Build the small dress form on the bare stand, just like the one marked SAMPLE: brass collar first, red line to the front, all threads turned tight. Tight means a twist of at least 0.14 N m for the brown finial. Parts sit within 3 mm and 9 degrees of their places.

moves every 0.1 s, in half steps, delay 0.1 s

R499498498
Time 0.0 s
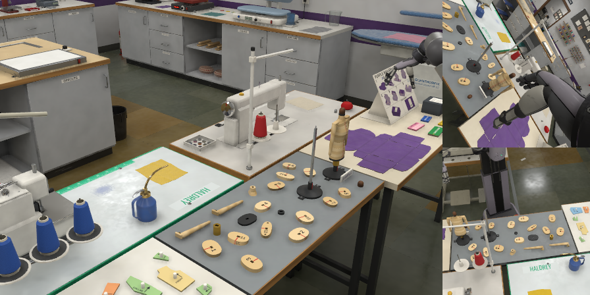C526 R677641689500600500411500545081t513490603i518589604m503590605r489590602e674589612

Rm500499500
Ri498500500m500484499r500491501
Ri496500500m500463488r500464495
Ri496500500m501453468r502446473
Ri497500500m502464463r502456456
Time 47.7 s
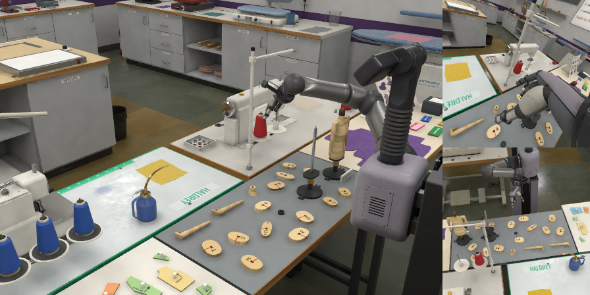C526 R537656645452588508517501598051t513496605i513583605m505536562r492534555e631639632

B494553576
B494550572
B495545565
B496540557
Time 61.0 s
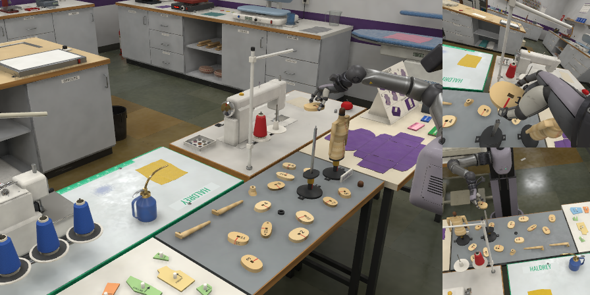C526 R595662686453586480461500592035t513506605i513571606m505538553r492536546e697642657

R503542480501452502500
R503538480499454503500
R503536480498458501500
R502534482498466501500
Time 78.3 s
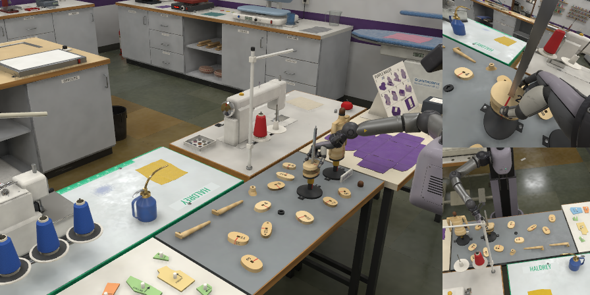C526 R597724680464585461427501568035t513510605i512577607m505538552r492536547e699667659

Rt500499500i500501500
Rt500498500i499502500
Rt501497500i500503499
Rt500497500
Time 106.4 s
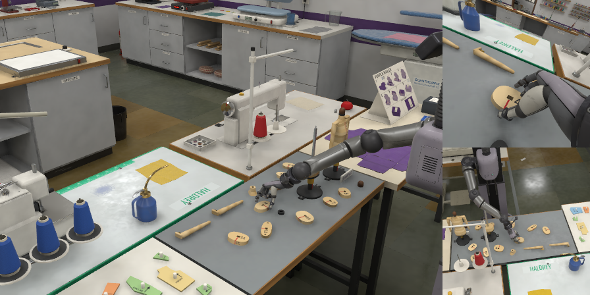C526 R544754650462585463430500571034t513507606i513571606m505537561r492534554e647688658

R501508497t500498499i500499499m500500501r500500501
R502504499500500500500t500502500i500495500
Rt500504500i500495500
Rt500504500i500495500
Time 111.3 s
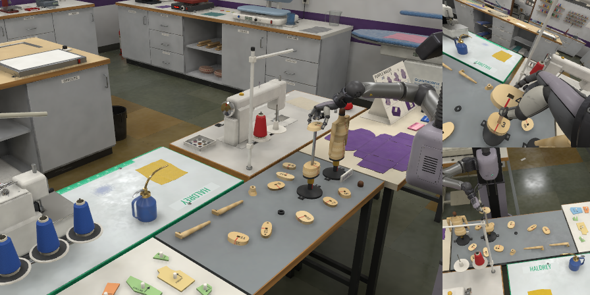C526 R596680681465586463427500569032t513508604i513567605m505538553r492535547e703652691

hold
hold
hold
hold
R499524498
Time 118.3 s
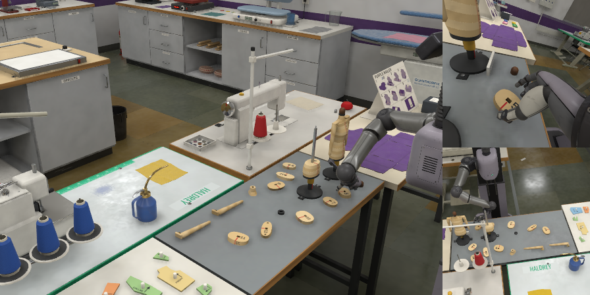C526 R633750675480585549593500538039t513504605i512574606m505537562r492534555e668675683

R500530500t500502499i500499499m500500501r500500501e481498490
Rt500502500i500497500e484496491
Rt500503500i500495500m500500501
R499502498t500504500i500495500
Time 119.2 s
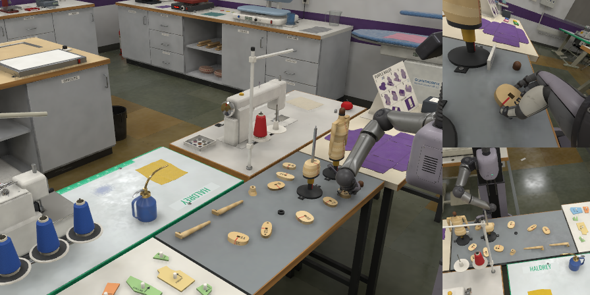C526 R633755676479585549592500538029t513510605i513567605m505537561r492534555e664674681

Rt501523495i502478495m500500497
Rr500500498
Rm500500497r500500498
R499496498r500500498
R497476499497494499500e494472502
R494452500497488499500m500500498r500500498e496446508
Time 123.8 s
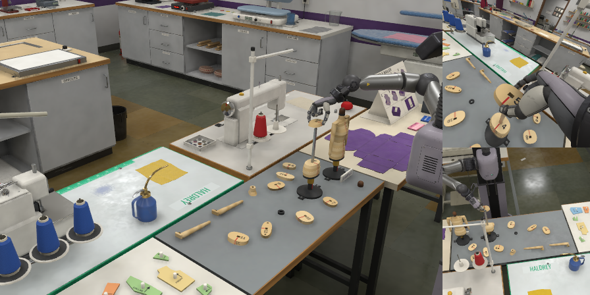C526 R596676680476585452410500545028t515511604i513566605m505538552r492536547e703641689

hold
R499502498502500499500
R499506498504502499500
R499510498
R499512498504502499500
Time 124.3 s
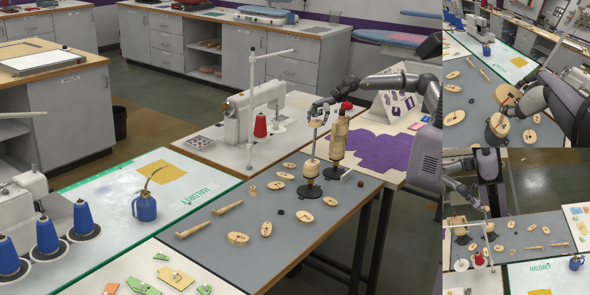C526 R596676680477585453411500545028t514511605i513566605m505538552r492536547e703640689

R499514498
R499514498
R499514498
R501514497t500523495
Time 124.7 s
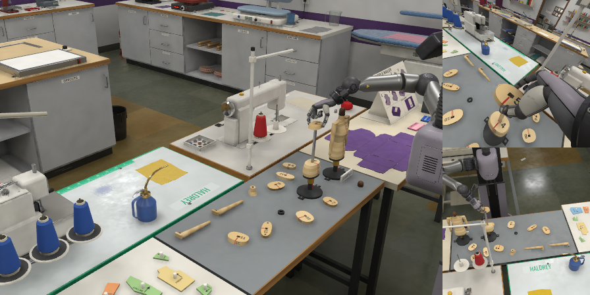C526 R596679681477586454411500545028t514511605i513566605m505538552r492536547e703641689

R501514497
hold
hold
hold
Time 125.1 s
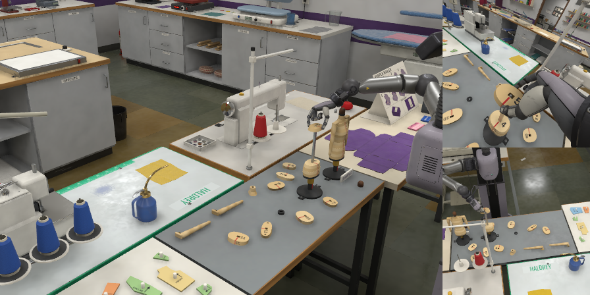C526 R596681681477586454411500545028t513511604i513566605m505538552r492536547e703641689

R499500498
hold
hold
R499522498
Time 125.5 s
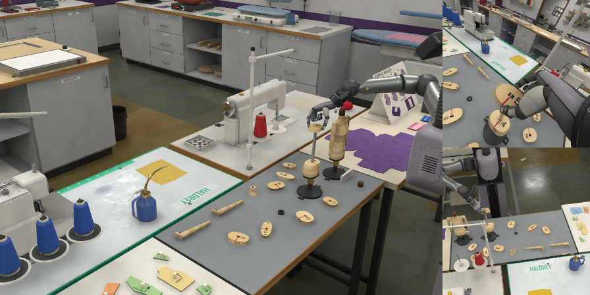C526 R596681681477586454411500545028t513511604i513566605m505538552r492536547e703641689

R499548498500502500500
R499580498500504500500
R499602498
R499616498500504500500
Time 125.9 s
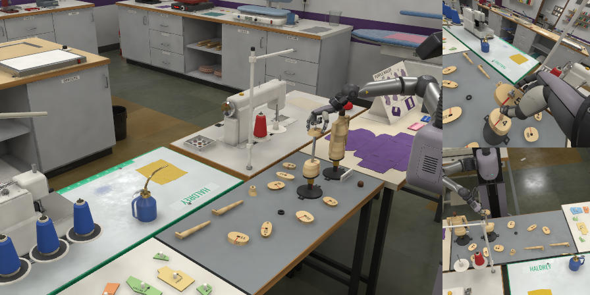C526 R596687681476586454411500546028t513511604i513566605m505538552r492536547e702643690

R501622497500504500500
R501616497
R499606498
R499582498
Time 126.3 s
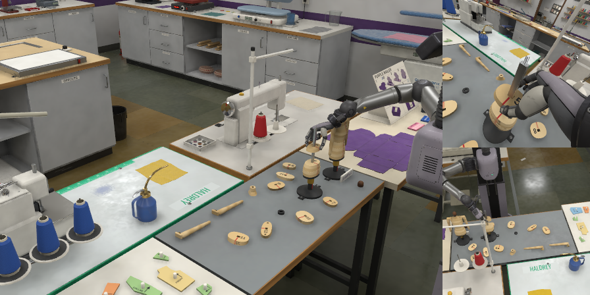C526 R596706681475586455412500548028t513511604i513566605m505538552r492536547e700648691

R499560498t501517497i501483497
R499536498t500506500i500494500
R499520498t500499500i500501500
Rt500498500i500502500
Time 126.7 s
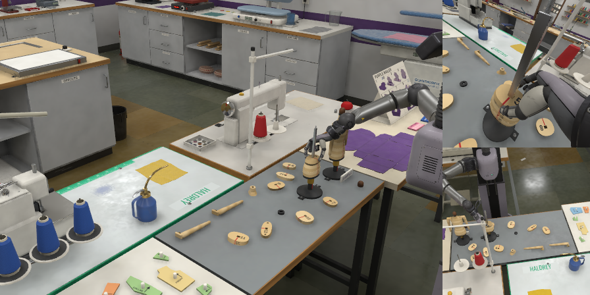C526 R596717680475586455412500548029t513510604i513567605m505538552r492536547e697652691

Rt500497500i500503500
Rt500496500i500504500
Rt500491500i500509500m500499504r500499504
Rt500493500m500500505r500498505
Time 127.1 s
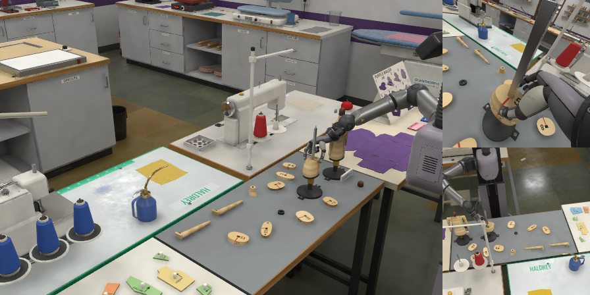C526 R596718681475586455412500548035t513506605i513571606m505538552r492536547e697652691

Rt500496500m500501506r500498507
Rm500500505
Rm500500504r500500503
R502496499m500499503r500500502
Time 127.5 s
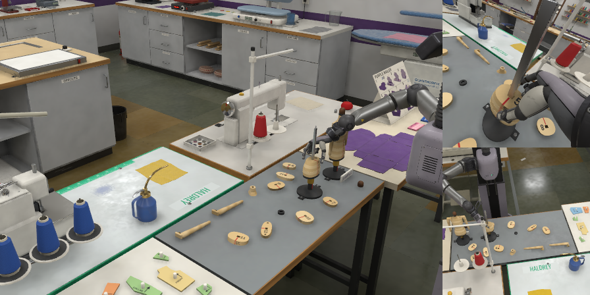C526 R596718681475586455412500548044t513500605i513577605m505537559r492534554e697652691

R505478509504504499500
R511458519507506497500t500502500i500498500m500500502
R514440531515514490500t500506500i500495500m500500501
R516434543522522485500t500502500i500498500
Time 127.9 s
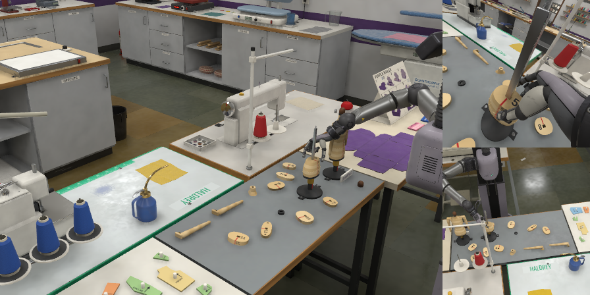C526 R597716682475586456413500550043t513501605i513577605m505537562r492534555e698651691

R512434562527530481500t500507500i500493500m500500499
R509438582527536481500t500499500i500502500m500499500
R509446599525540480500m500499500
R513452608523542481500m500500501
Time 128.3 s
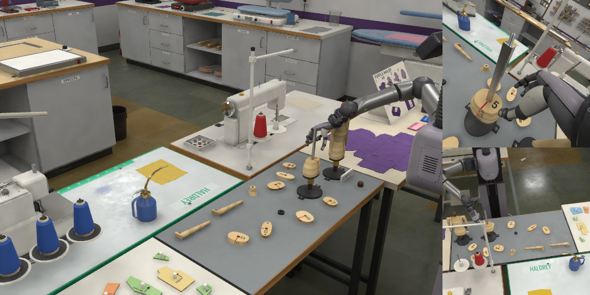C526 R599706691478593470421500561035t513506605i513572606m505537562r492534555e700643690

R516460611520544480500
R518464611520544480500
R519468608518544478500
R520472604516544479500
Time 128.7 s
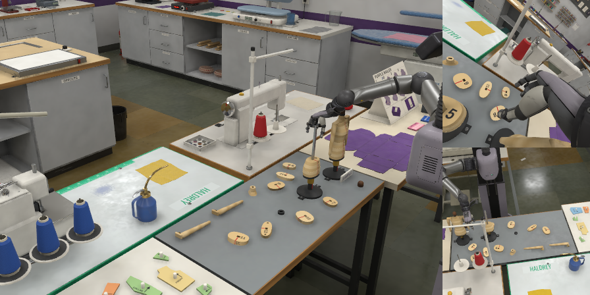C526 R602700709483598486437501578040t513503605i513576605m505536563r492534555e697638688

R517476592513540482500
R516480577510534486500
R513484557507524489500
R509486541505516492500
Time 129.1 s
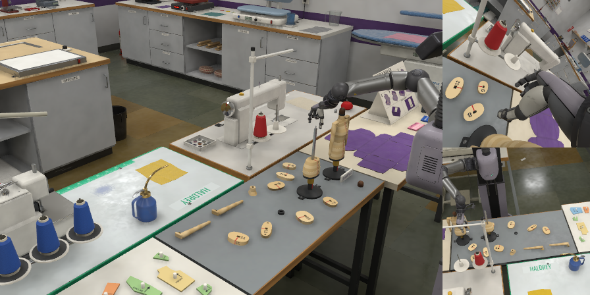C526 R605696725491599495455500589040t513503605i513576605m505537563r492534555e692636687

R505490526
R504492516503506497500
hold
R501496502
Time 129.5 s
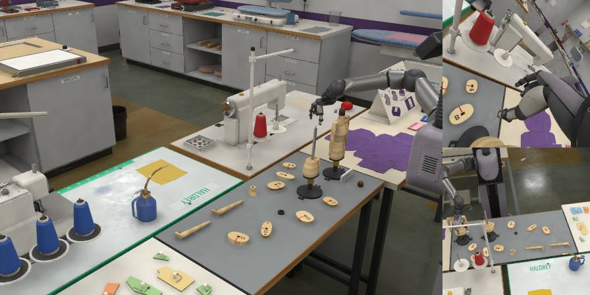C526 R607695731495600498462500593040t513503605i513576605m505537563r492534555e689636687

hold
hold
B500501499
B503506495
B509517487
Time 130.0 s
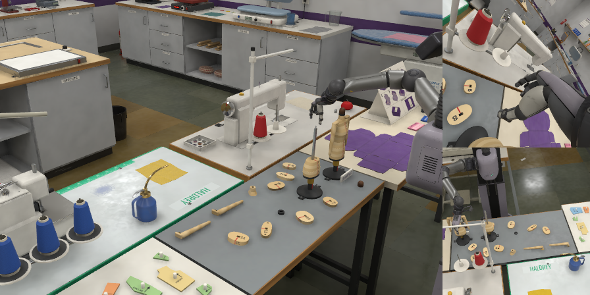C526 R607695732495600498463500593040t513503605i513576605m505537563r492534555e689636686

B516530477
B522541469
B526548463
B529552459
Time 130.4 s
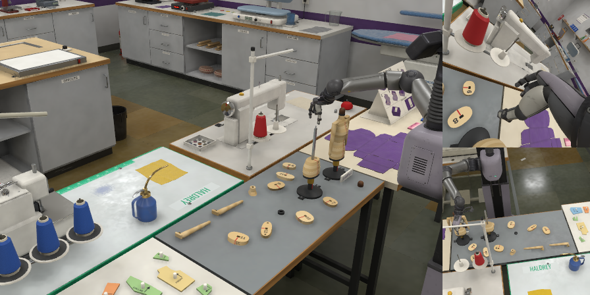C526 R604694732495600498468500595040t513503605i513576605m505537563r492534555e683635682

B530554458
B529553459
B526549462
B522541468
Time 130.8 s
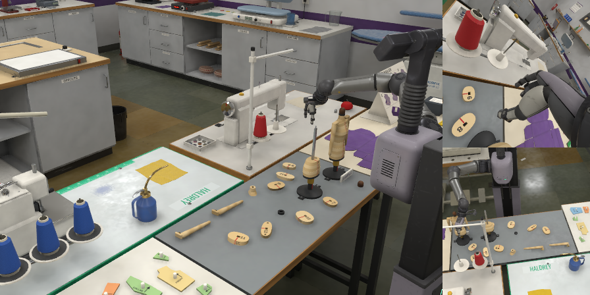C526 R598694733495600499480500598040t513503605i513576605m505537563r492534555e671635673

B517531476
B511519485
B504508493
hold
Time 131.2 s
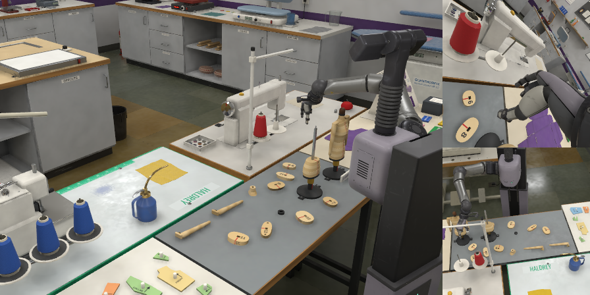C526 R594694733495600500488500599040t513503605i513576605m505537563r492534555e663636669

hold
hold
hold
hold
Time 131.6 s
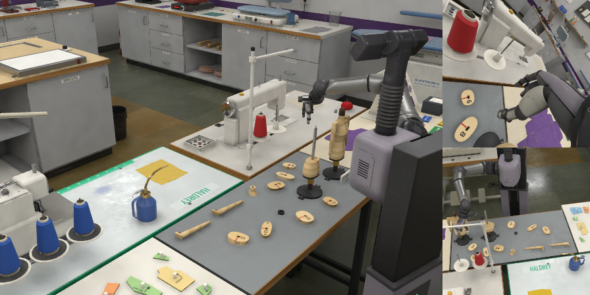C526 R596694734494600500488500599040t513503605i513576605m505537563r492534555e663636669

hold
hold
R489514506500508500500t500499500
R478530517500516500500
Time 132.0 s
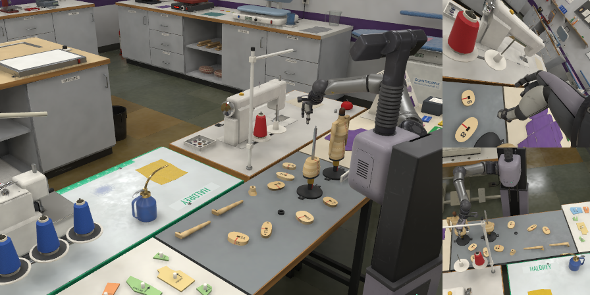C526 R596694734495600499488500599040t513503605i513576605m505537563r492534555e663636669

R466548528500528500500
R460560534501538502500
R459570533501544504500
R463578527502548506500
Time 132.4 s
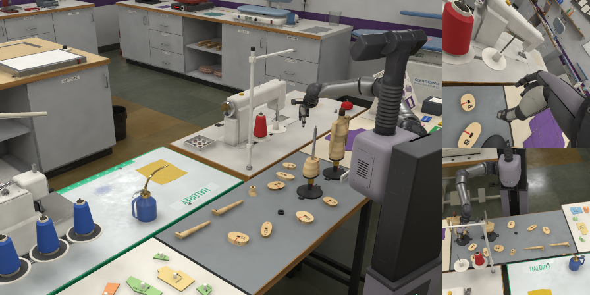C526 R591702738494600500503500600041t513502605i513576605m505537563r492534555e650641671

R468584516504548511500
R473588508506548515500
R478592498508546521500
R481596488509542524500
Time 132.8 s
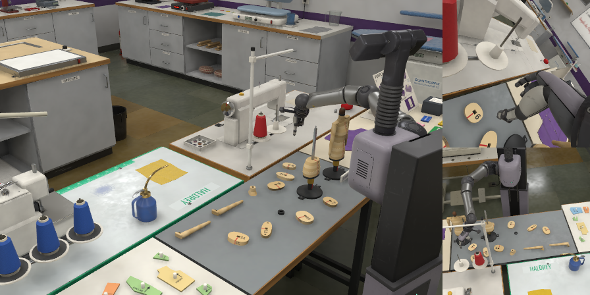C526 R586714742490599503526500597041t513502605i513576605m505537563r492534555e641648671

R485606478514532531500
R491612471515522535500
R497610469515510535500
R500600472514504531500
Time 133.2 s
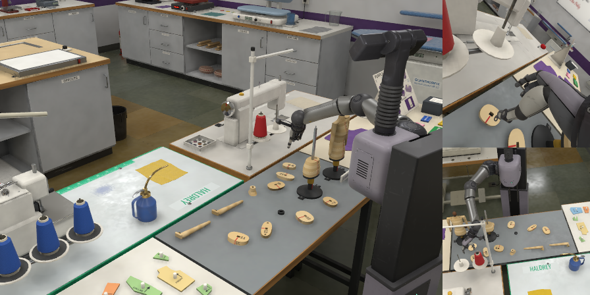C526 R583730740477597512544499590041t513502605i513576605m505537563r492534555e637656671

R500578478511500524500
R501556485
R499534492503498507500
R500520496
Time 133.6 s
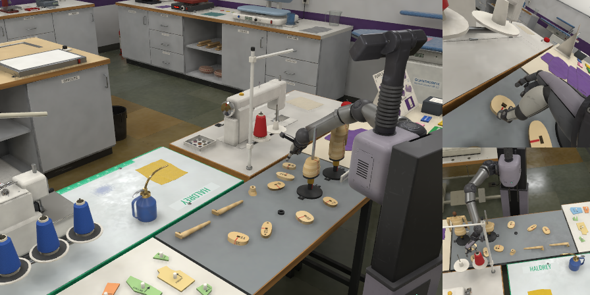C526 R583744737463591519546500589041t513502605i513576605m505537563r492534555e638662671

R499508498
hold
hold
hold
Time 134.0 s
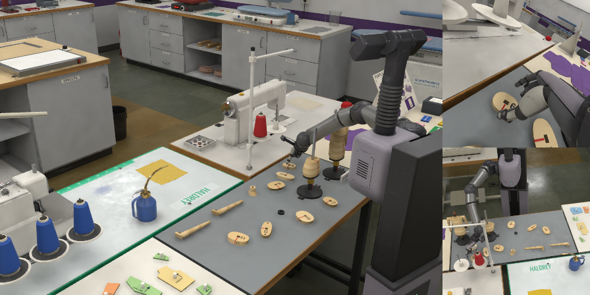C526 R583746737462591519545500589041t513502605i513576605m505537563r492534555e638663671

R497516497t500503500i500498500
R496532495t500505500i500495500m500500499
R496542495t500502500i500498500
R496540495t500505500i500494500
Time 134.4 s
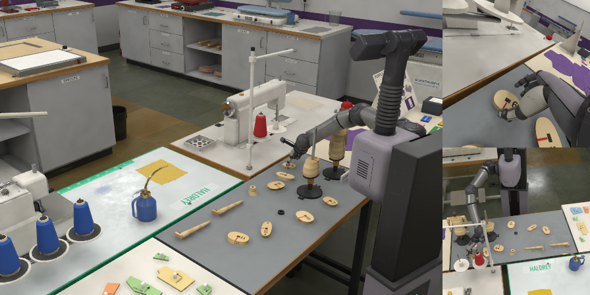C526 R582749736462591519545500589037t513505605i513573605m505537563r492534555e637665671

R499530496503502501500t500502500i500497500
R499518496t500503500i500495500
Rt500503500i500495500
R499502498500500500500t500504500
